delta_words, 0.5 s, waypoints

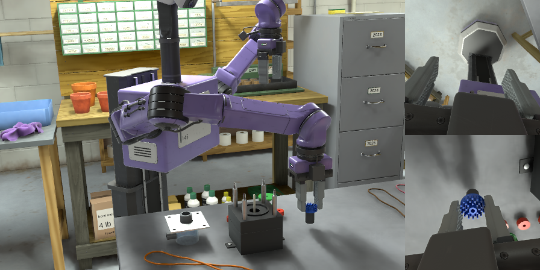R 246 485 1098, 1 100 0, -97 1 -23, 34. L 206 229 1512, 0 100 0, -51 0 -86, 94. Base. Camera 550, -1 26 97, 100 4 0

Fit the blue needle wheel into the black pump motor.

R left 52 up 118 near 22 close 9 L right 0 tipaway 0 B500500500
